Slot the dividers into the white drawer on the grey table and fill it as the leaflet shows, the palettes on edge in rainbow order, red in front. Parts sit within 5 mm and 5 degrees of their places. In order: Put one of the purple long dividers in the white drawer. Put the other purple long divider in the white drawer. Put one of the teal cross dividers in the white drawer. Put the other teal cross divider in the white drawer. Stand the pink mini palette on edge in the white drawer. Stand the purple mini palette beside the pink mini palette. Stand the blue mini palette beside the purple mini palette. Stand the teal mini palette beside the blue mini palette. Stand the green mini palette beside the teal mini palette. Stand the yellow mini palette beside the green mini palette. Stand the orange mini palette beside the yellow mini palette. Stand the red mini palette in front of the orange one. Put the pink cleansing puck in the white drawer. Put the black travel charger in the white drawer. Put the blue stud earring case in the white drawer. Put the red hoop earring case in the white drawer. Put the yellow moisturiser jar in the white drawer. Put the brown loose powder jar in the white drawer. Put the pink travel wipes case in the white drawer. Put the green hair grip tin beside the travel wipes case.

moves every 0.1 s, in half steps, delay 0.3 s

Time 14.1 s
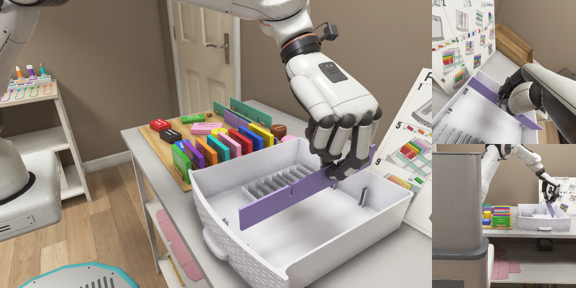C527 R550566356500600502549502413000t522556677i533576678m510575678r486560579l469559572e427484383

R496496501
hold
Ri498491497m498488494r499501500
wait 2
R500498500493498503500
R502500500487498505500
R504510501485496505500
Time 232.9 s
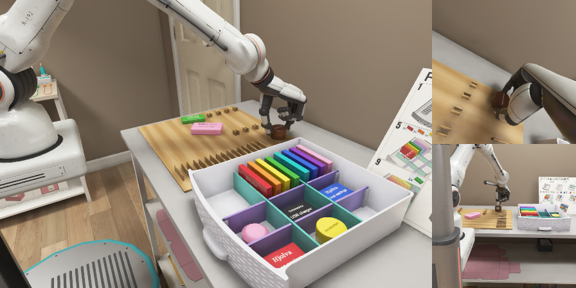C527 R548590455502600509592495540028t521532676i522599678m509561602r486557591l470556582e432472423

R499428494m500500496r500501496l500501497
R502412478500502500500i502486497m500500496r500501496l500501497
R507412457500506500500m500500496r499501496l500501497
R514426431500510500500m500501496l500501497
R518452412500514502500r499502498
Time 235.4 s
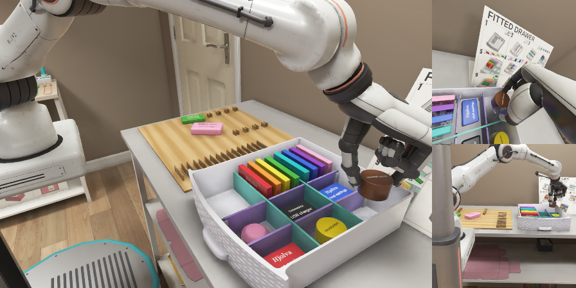C527 R570575354505600507599495488028t521532676i522600678m509564589r486560580l469559572e440489387

R498498502500500500500
hold
hold
hold
hold
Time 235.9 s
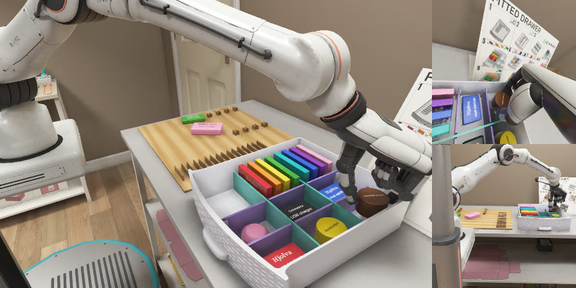C527 R571582354506600506599495488028t521532676i522600678m509564589r486560580l469559572e441491387

hold
hold
hold
R498496502t502515498i501486497r499501499
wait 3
R498508502
R495520503
R495526503
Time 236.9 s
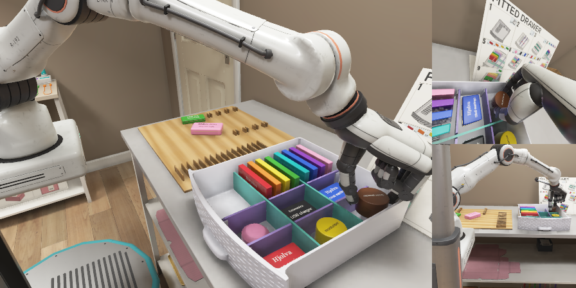C527 R571582354506600506599495488028t522532677i521600678m509564589r485561580l469559572e441491387

R498518502
R498508502
R498500502
hold
hold
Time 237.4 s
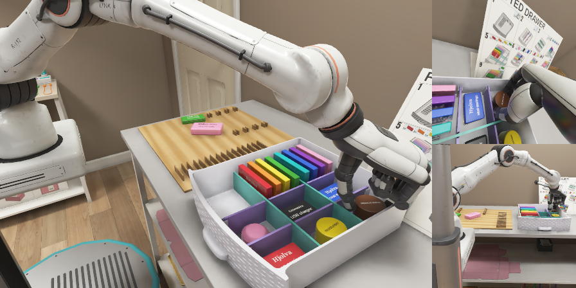C527 R570587354506600506599495488028t522532677i521600678m509564589r485561580l469559572e442493387

Rt501511498i502489498
R498496502t500504499i500496499
Rt500499500i500501500
R498498500t500499500i500501500
Rt500498500i500502500
R498494502t500498500i500503500
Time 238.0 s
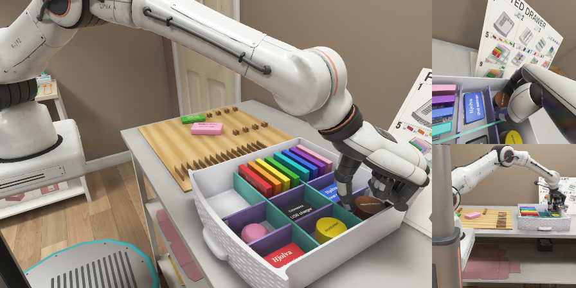C527 R570588354506600506599495488029t522532677i521600678m509564589r485561580l469559572e442493387

R498486502
R498474502i500503500
R498456502
R496444501r501500500l499500500
R496452499m500498506r501500504l499499502
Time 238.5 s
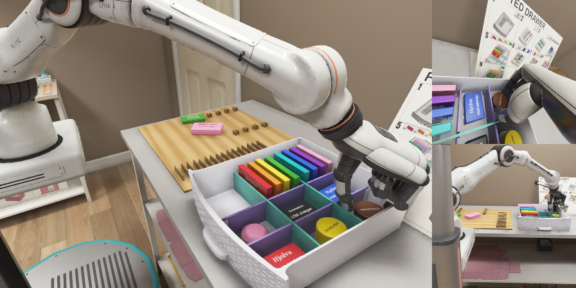C527 R570587354506600506599495488033t522529677i521602678m509564589r485561580l469559572e442493387

R498466500m500499508r501499506l500497508
R498486502500500500500m500500508r501495507l501498505
Rm500500508r500497507l502497505
Rm500499507r499501505l502498504
Rm499500503r499501505
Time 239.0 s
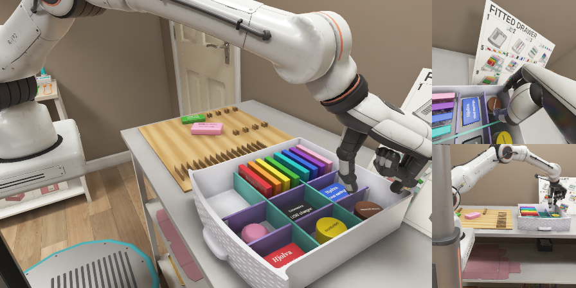C527 R570576354506600506599495488034t522529677i521604678m509563594r486560583l468557575e440489388

Rm499500503l501500503
hold
Rr500499502l500501502
Rm500500501
hold
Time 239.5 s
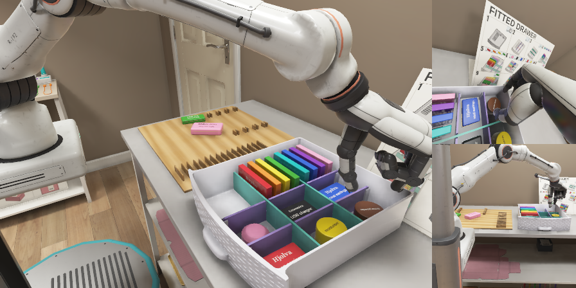C527 R570575354506600506599495488034t522528677i521605678m508562604r486558592l470555583e440489388

hold
R498492502m500500501
R498488502
R498486500
R498488500
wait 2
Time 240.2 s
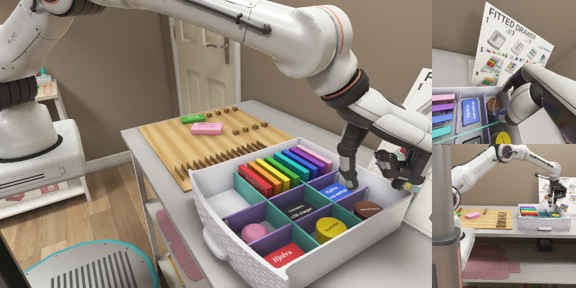C527 R570574354506600506599494488034t522528677i521605678m509562605r486557594l470555585e439488388

hold
Rt506503500i500505501m500500502
Rt541523497i500527498m499503524r500499507l500500502
Rt568553479i504565486m497538563r498510545l500500520
Rt565578455i511577471m496611562r492567575l489531557
R496496501t525587439i513564463m499648509r490631546l473592551
